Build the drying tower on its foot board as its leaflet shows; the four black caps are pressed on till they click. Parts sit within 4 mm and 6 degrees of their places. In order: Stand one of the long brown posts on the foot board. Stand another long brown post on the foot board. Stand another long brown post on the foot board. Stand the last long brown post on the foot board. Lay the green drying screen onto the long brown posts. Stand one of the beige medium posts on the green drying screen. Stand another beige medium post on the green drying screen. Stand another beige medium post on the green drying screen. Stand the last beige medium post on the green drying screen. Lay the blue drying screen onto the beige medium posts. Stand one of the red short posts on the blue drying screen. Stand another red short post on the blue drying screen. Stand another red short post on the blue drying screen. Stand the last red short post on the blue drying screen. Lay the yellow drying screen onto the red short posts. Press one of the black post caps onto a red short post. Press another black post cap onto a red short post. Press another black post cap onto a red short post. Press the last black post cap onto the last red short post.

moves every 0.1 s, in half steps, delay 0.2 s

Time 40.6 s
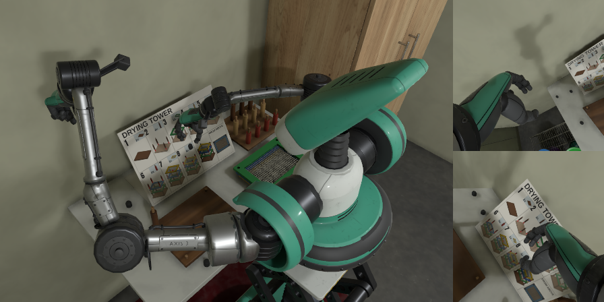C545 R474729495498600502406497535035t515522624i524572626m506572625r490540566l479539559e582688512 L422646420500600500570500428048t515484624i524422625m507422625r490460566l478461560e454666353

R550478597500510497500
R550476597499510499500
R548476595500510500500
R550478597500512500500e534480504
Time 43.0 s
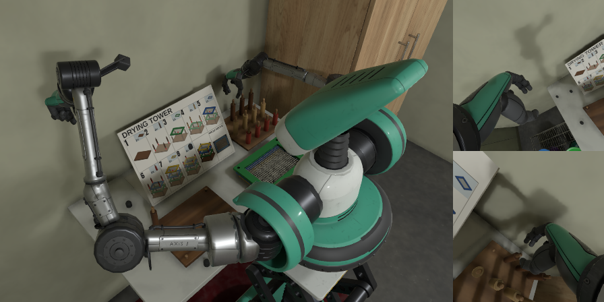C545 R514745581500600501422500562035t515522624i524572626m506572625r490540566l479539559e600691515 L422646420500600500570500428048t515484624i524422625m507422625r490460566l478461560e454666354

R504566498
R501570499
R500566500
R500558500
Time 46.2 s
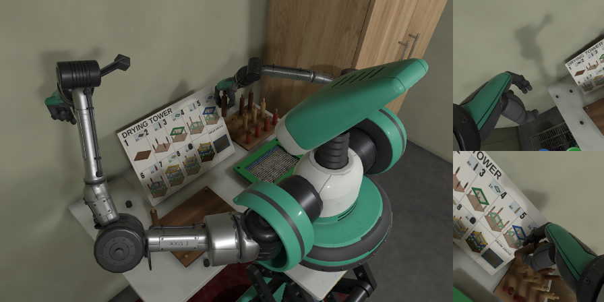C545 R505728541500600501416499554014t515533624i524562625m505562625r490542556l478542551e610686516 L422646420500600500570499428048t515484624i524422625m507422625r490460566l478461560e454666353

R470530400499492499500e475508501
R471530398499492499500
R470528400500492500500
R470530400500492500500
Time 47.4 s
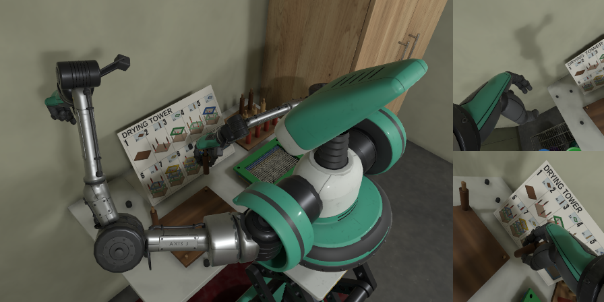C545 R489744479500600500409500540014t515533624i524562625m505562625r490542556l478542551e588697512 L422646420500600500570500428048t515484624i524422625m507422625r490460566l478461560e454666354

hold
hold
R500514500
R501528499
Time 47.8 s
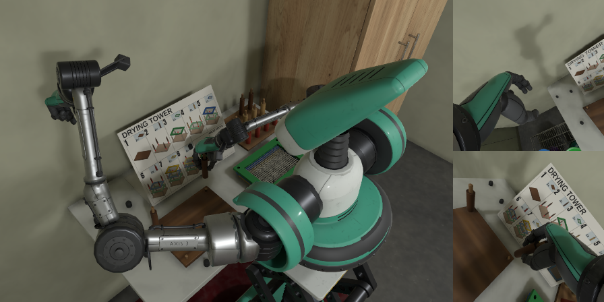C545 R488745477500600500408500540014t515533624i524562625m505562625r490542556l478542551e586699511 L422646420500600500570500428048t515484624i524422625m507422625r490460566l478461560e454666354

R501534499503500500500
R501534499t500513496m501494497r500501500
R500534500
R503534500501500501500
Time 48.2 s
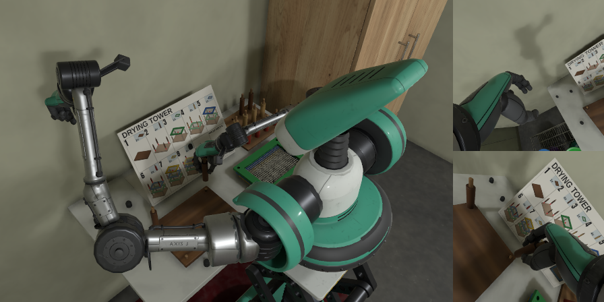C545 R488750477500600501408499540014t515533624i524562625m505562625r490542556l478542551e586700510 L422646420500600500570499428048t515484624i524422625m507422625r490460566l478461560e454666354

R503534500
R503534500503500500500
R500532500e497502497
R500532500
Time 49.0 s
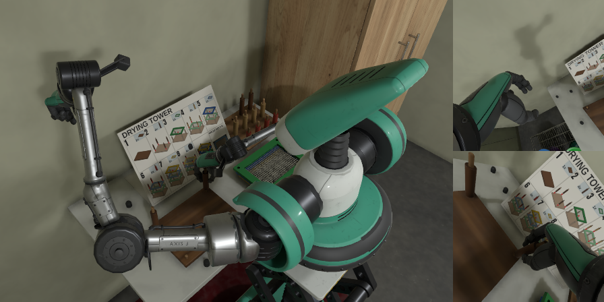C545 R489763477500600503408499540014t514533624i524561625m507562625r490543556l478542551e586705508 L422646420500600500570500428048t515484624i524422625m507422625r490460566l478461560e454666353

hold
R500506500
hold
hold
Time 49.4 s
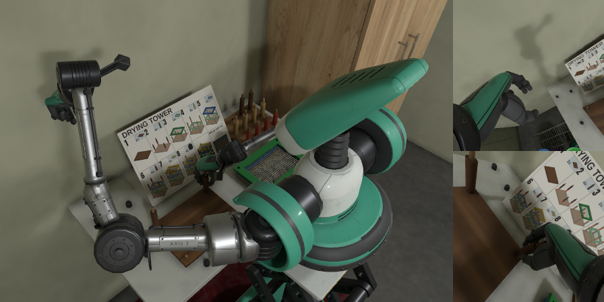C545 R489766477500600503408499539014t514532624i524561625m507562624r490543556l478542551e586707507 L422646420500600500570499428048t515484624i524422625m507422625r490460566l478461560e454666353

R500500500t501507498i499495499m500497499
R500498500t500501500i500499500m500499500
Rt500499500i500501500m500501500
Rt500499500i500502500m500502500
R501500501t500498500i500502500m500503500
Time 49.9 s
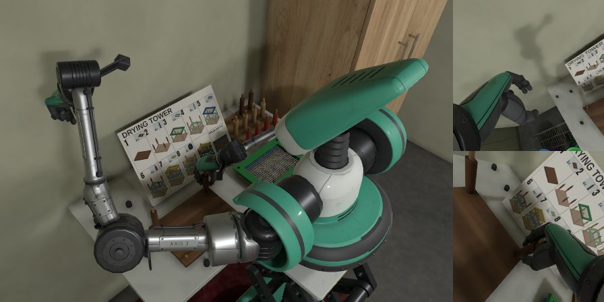C545 R489766477499600503408498539016t514531624i524562626m507562625r490543556l478542551e586707507 L422646420500600500570500428048t515484624i524422625m507422625r490460566l478461560e454666353

R501496501t500498500i500503500m500503500
R501482499t501492500i500508500m500508500r500498503l500499503
R501464499r500499503
R501440499r500498506l501498506
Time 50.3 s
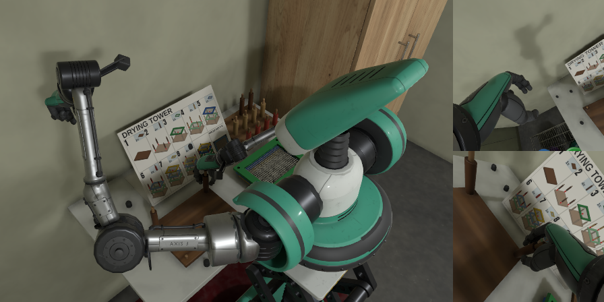C545 R489765477500600503408498540022t514528624i524565626m507566625r490543556l478542551e587707508 L422646420500600500570499428048t515484624i524422625m507422625r490460566l478461560e454666353

R501420501r500500504e498460517
R508414521500502500500t500499500i500501500r500500502l500500503e508452521
R516422545r500500502l500500502
R526448572500504500500r500500502
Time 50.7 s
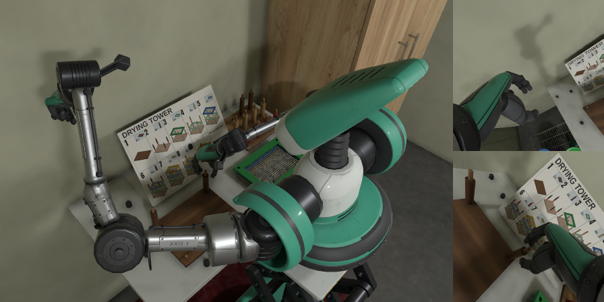C545 R489751478499600503408498540035t515522624i524572626m507572625r490541562l478539557e586702510 L422646420500600500570500428048t515484624i524422625m507422625r490460566l478461560e454666353

R533472592500506500500r500500502
R536486600499508499500r500500502l501500501
R536488600499508499500
R536488600500506500500r500499501e554474506
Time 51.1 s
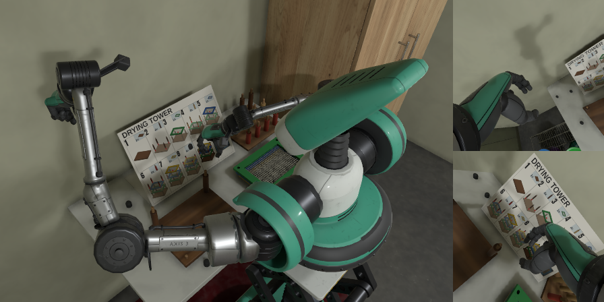C545 R494741494499600503410498543036t515522624i524572626m507572625r490541564l478539559e595695514 L422646420500600500570500428048t515484624i524422625m507422625r490460566l478461560e454666353

R537488602500506500500r500499501e553472505
R537488602499506501500
R536488600499508501500
R535488602500508500500
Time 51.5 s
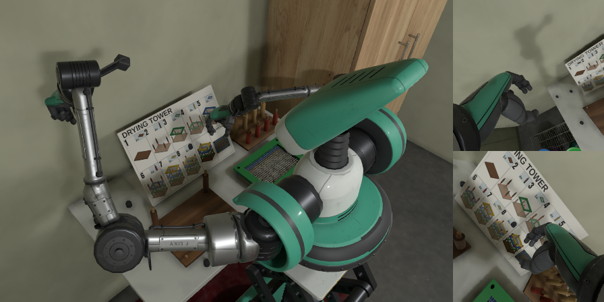C545 R501738515500600502412499547036t515522624i524572626m507572625r490540566l479539559e606691515 L422646420500600500570500428048t515484624i524422625m507422625r490460566l478461560e454666353

R535490602500508500500
R537492602500506500500
R537496602500506500500
R536498603500508500500e508490500
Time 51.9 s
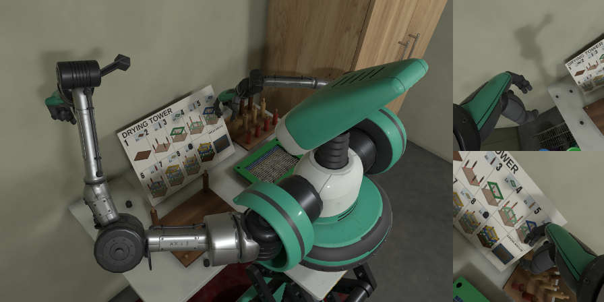C545 R506736534500600501414499551036t515522624i524572626m507572625r490540566l479539559e613688515 L422646420500600500570500428048t515484624i524422625m507422625r490460566l478461560e454666353

R537504602500508500500e497488503
R537508602501508501500
R536512600500508500500
R535512602500506500500
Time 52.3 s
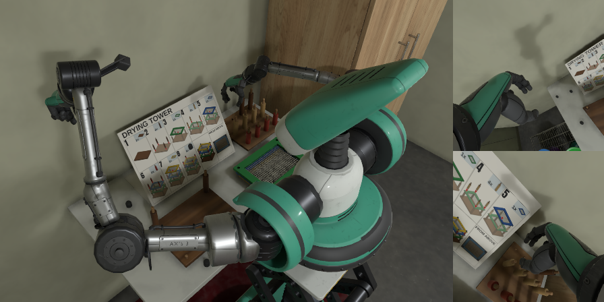C545 R514736559500600500417500556036t515522624i524572626m507572625r490540566l479539559e614687516 L422646420500600500570500428048t515484624i524422625m507422625r490460566l478461560e454666353

R535514602500506500500
R534518596501508501500
R531522585
R521530560503504500500
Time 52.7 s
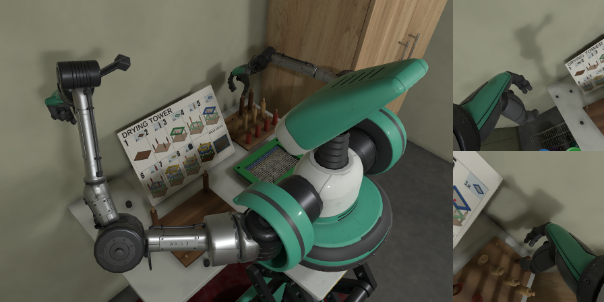C545 R520738578500600499419501559036t515522624i524572626m507572625r490540566l479539559e609688516 L422646420500600500570500428048t515484624i524422625m507422625r490460566l478461560e454666353

R511538532
R503528511
hold
hold
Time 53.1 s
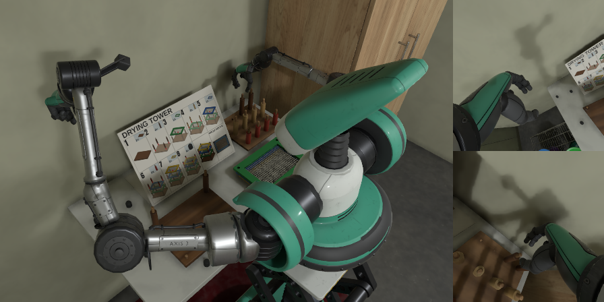C545 R524745591500600500421500562036t515522624i524572626m507572625r490540566l479539559e601690516 L422646420500600500570500428048t515484624i524422625m507422625r490460566l478461560e454666353

R501502499500502500500
hold
hold
R503518500
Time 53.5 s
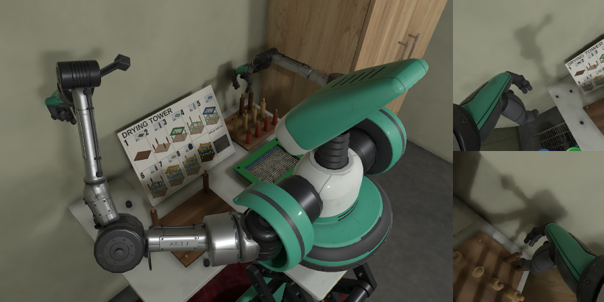C545 R524745591500600500422500562036t515522624i524572626m507572625r490540566l479539559e600690515 L422646420500600500570500428048t515484624i524422625m507422625r490460566l478461560e454666353

R507538498
R507558498
R504566498
R501568499
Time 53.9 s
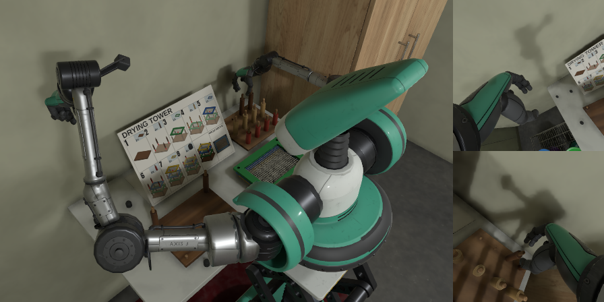C545 R525750591500600500422500562036t515522624i524572626m507572625r490540566l479539559e600692515 L422646420500600500570500428048t515484624i524422625m507422625r490460566l478461560e454666353

R500564500
R501558501
R500548500
R500530500
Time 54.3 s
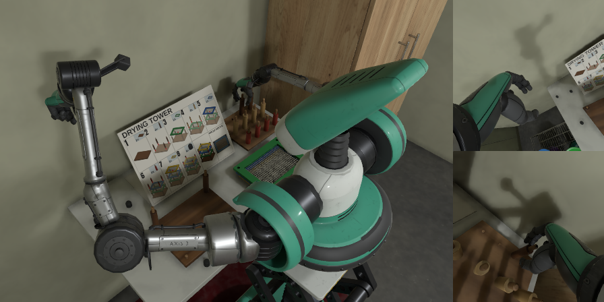C545 R525763591500600500422500562036t515522624i524572626m507572625r490540566l479539559e597697513 L422646420500600500570500428048t515484624i524422625m507422625r490460566l478461560e454666353

hold
hold
hold
Rt500505500i500494500m500495501
Rt500511500i500488500m500490501
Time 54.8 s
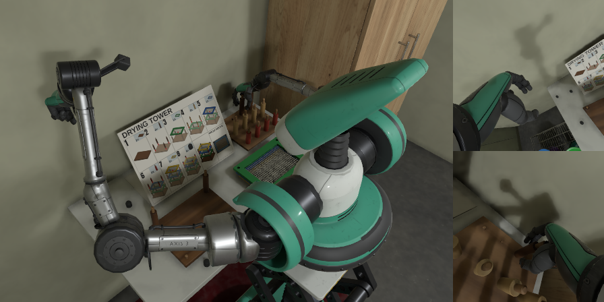C545 R525768591500600500422500562036t515522624i524572626m507572625r490540566l479539559e594700512 L422646420500600500570500428048t515484624i524422625m507422625r490460566l478461560e454666353

Rt500512500i500488500m500488500
Rt500504499i499497499m499498499
Rt501508497i499496498m499497498r500500498l500500498
Rt502514495i498493497m499494497r500500497
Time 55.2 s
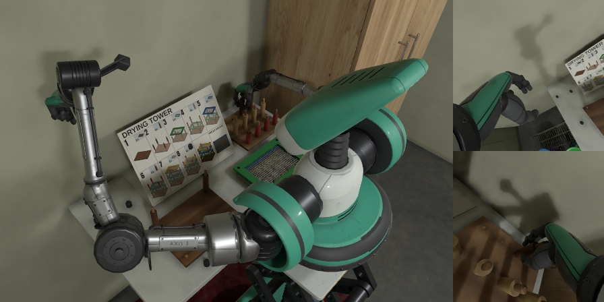C545 R525768591500600500422500562018t515530625i524562626m507563626r490540566l479539559e594700512 L422646420500600500570500428048t515484624i524422625m507422625r490460566l478461560e454666353

R500490500t501514496r500500497l501500497e510486507
R500470500i499492498r500500497
R498444493r500500497l501501498
R496424480500498500500r500500497l500500498
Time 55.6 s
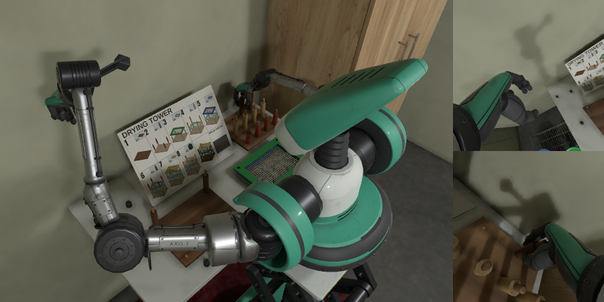C545 R525767591500600500422500562015t515533623i523562625m506562625r490540563l479539557e594699512 L422646420500600500570499428048t515484624i524422625m507422625r490460566l478461560e454666353

R488420460500496500500r500500497l500500498
R480430430500494500500
R472442409500492500500r500501497l500501498
R470450402497492500500e547472499
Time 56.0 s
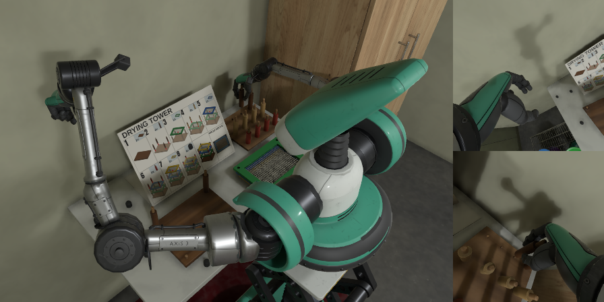C545 R524752585500600501421500561014t515533623i524562625m506562625r490540559l479540554e604693515 L422646420500600500570499428048t515484624i524422625m507422625r490460566l478461560e454666354

R468458401497492500500
R467464397497492500500m500494498r499501499l500501499
R467474394499490499500
R465482393499490499500
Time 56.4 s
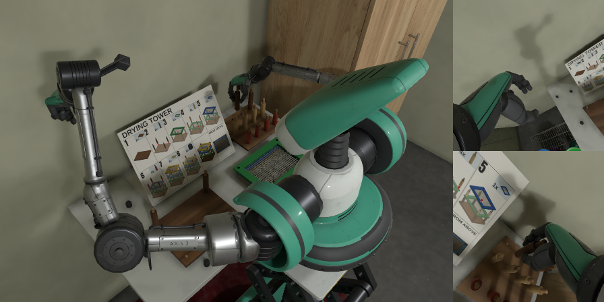C545 R518741565500600501418499557014t515533623i524562625m506562625r490541557l479541552e614688515 L422646420500600500570500428048t515484624i524422625m507422625r490460566l478461560e454666353

R467490391499492499500r500501499l500501499
R465494390497492500500
R467494391497490500500e489496503
R465496393499490499500e482496505
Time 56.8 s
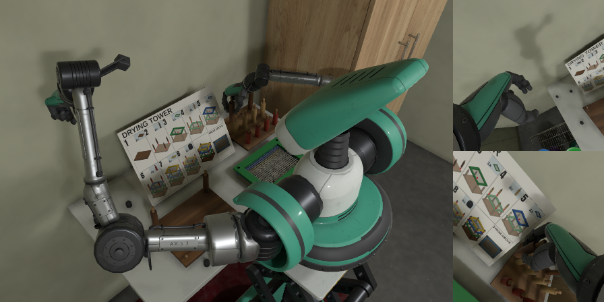C545 R512737542500600501415500552014t515533623i524562625m506562625r490542556l478542551e617688515 L422646420500600500570499428048t515484624i524422625m507422625r490460566l478461560e454666353

R465496393500490500500
R467496391500492500500
R467496391500492500500
R465496393499492499500
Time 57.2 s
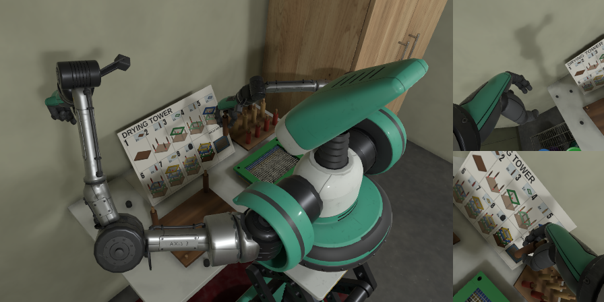C545 R505736520500600501411500546014t515533623i524562625m506562625r490542556l478542551e614688515 L422646420500600500570499428048t515484624i524422625m507422625r490460566l478461560e454666353

R465496393499490499500
R465496393499490499500e441502503
R468498393500490500500
R468500393500492500500
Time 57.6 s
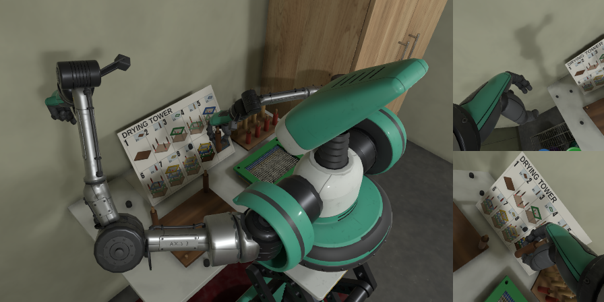C545 R499734497500600500409500540014t515533623i524562625m506562625r490542556l478542551e604691515 L422646420500600500570499428048t515484624i524422625m507422625r490460566l478461560e454666353

R467504391499492499500
R465510393499492499500
R467518394500492500500e420510478
R467526397500492500500
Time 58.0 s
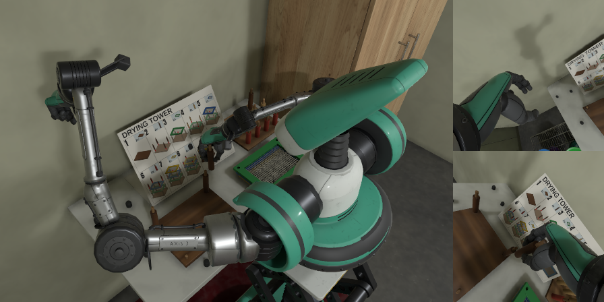C545 R494734477500600500407500536014t515533623i524562625m506562625r490542556l478542551e590693513 L422646420500600500570499428048t515484624i524422625m507422625r490460566l478461560e454666354

R467528397500492500500
R467532397499492501500
R468532395499492501500
R468532395500492500500
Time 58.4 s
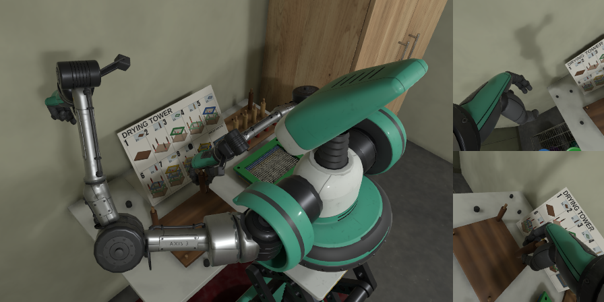C545 R487739452501600500404501530014t515533623i524562625m506562625r490542556l478542551e573697507 L422646420500600500570499428048t515484624i524422625m507422625r490460566l478461560e454666354

R467530397501490501500e428512443
R467532397499492501500e432508438
R468532398499492501500
R470532397500492500500
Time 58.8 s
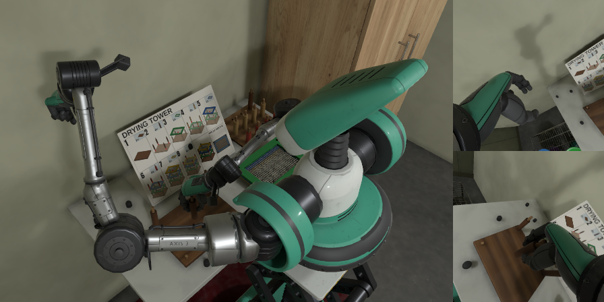C545 R480745430500600500403500523014t515533623i524562625m506562625r490542556l478542551e558702495 L422646420500600500570499428048t515484624i524422625m507422625r490460566l478461560e454666354

R467530400501492501500e455534416
R469530404499492501500e465540414
R473526416499494501500e479538422
R480522436499494501500e486526436
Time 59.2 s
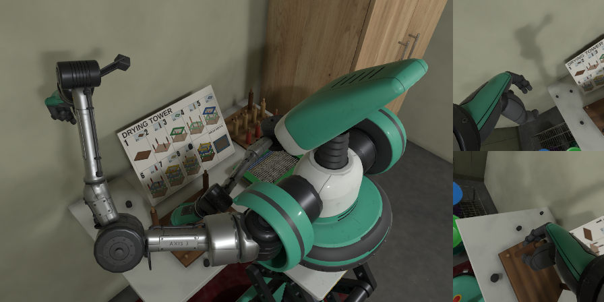C545 R475751411501600501402501519014t515533623i524562625m506562625r490542556l478542551e547706478 L422646420500600500570499428048t515484624i524422625m507422625r490460566l478461560e454666354

R488514460e491512459
R495508482e495504485
hold
hold
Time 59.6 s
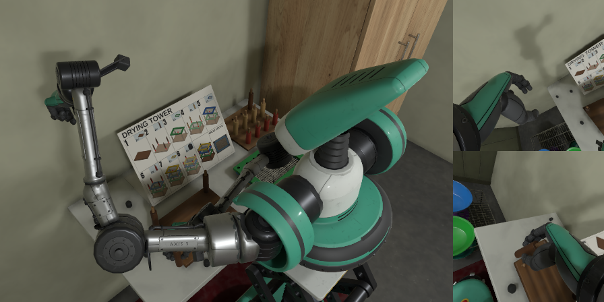C545 R471755396501600500401501515014t515533623i524562625m506562625r490542556l478542551e544712464 L422646420500600500570500428048t515484624i524422625m507422625r490460566l478461560e454666353

hold
R508504518500500503500t502511497i498492497m500494497r500501500
R516508533502500504500
R522510544502500504500e530518538
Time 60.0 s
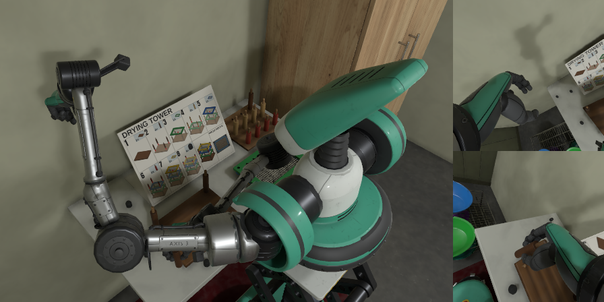C545 R471755396500600500401500514014t515533623i524562625m506562625r490542556l478542551e544712464 L422646420500600500570499428048t515484624i524422625m507422625r490460566l478461560e454666354

R522512547500500506500e538528535
R517520540e535524529
R513526528500500503500
R508526512
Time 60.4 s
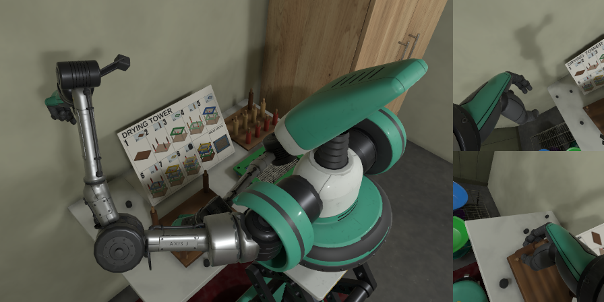C545 R475757406496600500401496515014t515532624i523561625m506561624r490543556l478542551e550716472 L422646420500600500570500428048t515484624i524422625m507422625r490460566l478461560e454666353

R502524504
R500522500
R500522500e508514491
R500522500t501513496i499493498e511520488
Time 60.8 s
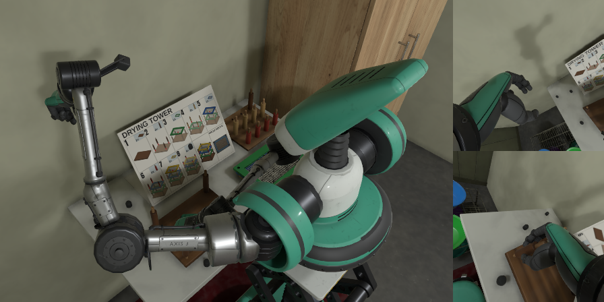C545 R476762408496600500401496514014t515532624i523561625m506561624r490543556l478542551e554719474 L422646420500600500570500428048t515484624i524422625m507422625r490460566l478461560e454666353

R503526500e511520488
Re507514493
hold
R501510499
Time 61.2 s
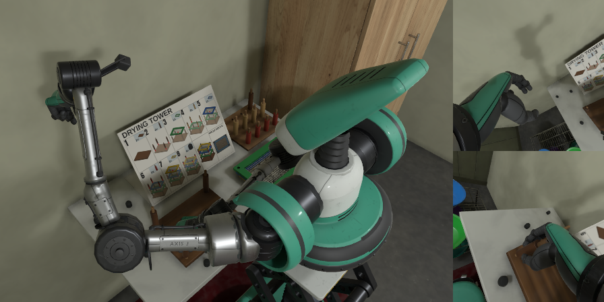C545 R476765408495600500401495514014t514532624i524562625m506561624r490543556l478542551e556722473 L423646420500600500570500428048t515484624i524422625m507422625r490460566l478461560e454666353

hold
hold
hold
hold
hold
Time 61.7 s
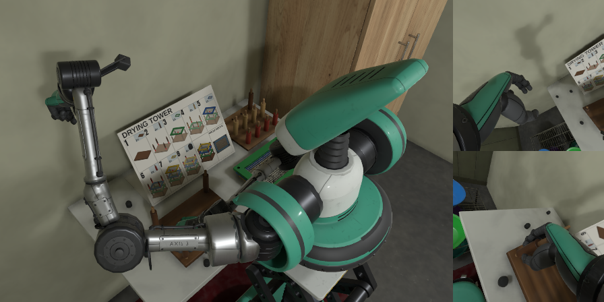C545 R475765408495600500401495515014t514533623i524562625m506561624r490543556l478542551e556723472 L423646420500600500570500428048t515484624i524422625m507422625r490460566l478461560e454666354

hold
R500488497
R494470495
R471460479500500497500
R449464464500500494500
R444478460500500494500
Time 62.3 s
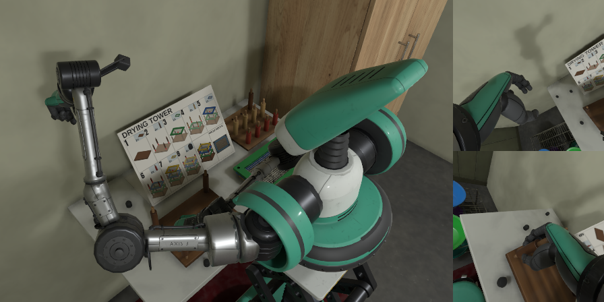C545 R474761408496600500401496515014t514533624i524562625m506561624r490543556l478542551e555722472 L422646420500600500570499428048t515484624i524422625m507422625r490460566l478461560e454666354

R453494468501500496500
R475502483
R491500495
R500500500499500501500
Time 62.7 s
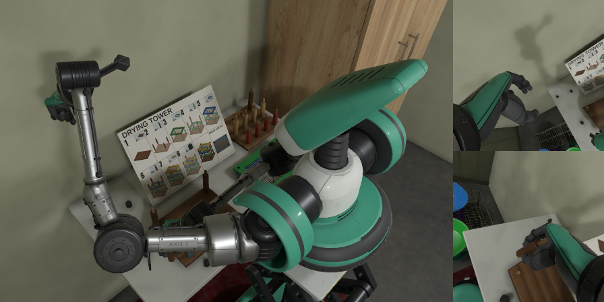C545 R464757400500600501401500515014t514533624i524562625m506561624r490543556l478542551e547718461 L422646419500600500570500429048t515484624i524422625m507422625r490460566l478461560e454666354

hold
hold
hold
R501504499
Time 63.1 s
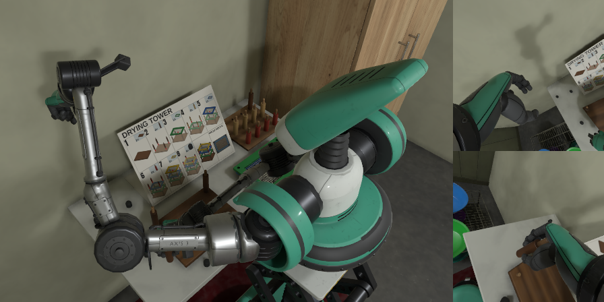C545 R464757400500600500401500515014t514533624i524562625m506561624r490543556l478542551e546717460 L422646420500600500570500428048t515484624i524422625m507422625r490460566l478461560e454666354

R501504499
hold
hold
hold
hold
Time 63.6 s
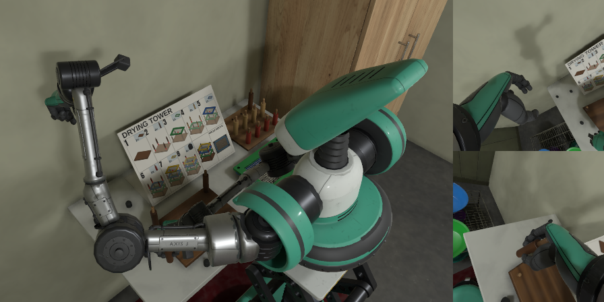C545 R464757400500600500401500515014t514533624i524562625m506561624r490543556l478542551e546717460 L422646420500600500570500428048t515484624i524422625m507422625r490460566l478461560e454666354

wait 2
Ri498492498m500496499
R507504504
R522506515499500501500e513502528
R538510524497500503500
R548512530496500504500
R547516529496500504500
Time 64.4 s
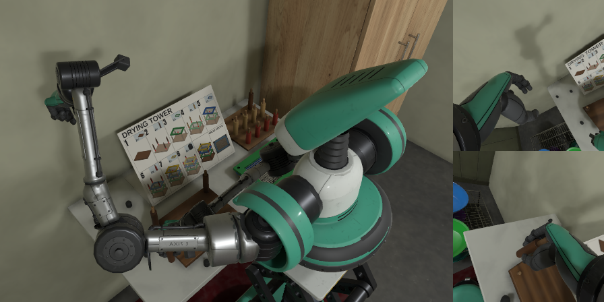C545 R465758400500600500401500514014t514533624i523562626m506561624r490543556l478542551e547718462 L422646420500600500570500428048t515484624i524422625m507422625r490460566l478461560e454666354

R538520524
R526524516
R513526506500500500500
R503524500
